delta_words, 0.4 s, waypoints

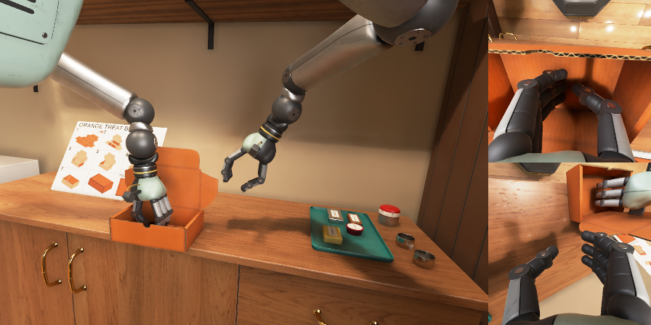R -8 194 677, -50 86 9, -85 -51 15, 37, tips 0 -28 145, 23 26 147, 0 27 147, -23 27 147. L -235 332 643, 11 99 -2, -97 11 23, 7, tips 0 13 144, 23 -13 147, 0 -12 147, -23 -12 147. Base. Camera 354, 1 21 98, 100 -6 0

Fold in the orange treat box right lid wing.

R left 24 down 25 away 34 tipaway 0 open 1t500500500i500501500m500500500r500500500 L left 1 down 14 tipright 1 open 12t500511505i500500500m500500500r500500500 B500500500
